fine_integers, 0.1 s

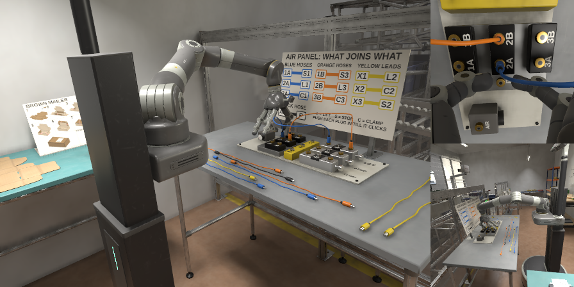R 700 90 90, -5 -18 -98, -99 12 3, 25, tips 0 -25 158, 30 122 159, 0 23 160, -30 125 157. Base. Camera -375 -801 521, 58 75 -32, 77 -63 -8
70030,8962,8989,19841,-22269,1459,2522,0,-2535,15789,3034,12230,15920,0,2317,16025,-3034,12459,15657,0,0,0

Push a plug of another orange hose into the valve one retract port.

68596,9946,12579,19847,-22280,1449,2733,0,-2653,15780,3034,12554,15600,0,2415,16023,-3034,12441,15645,2,1,0
